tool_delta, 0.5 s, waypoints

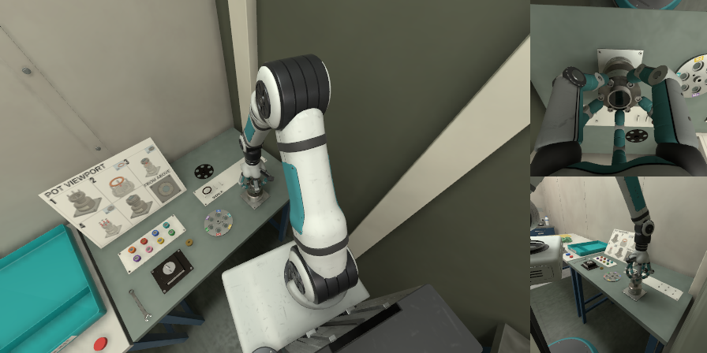R -48 760 536, 0 100 0, -99 0 13, 60, tips 0 -37 146, 36 -17 146, 27 31 146, -20 31 145, -34 -9 145. Camera 885, 0 80 60, 100 0 0

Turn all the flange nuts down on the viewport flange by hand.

R501501504500501620486t500504499i495508498m492495498r500495500l504500499
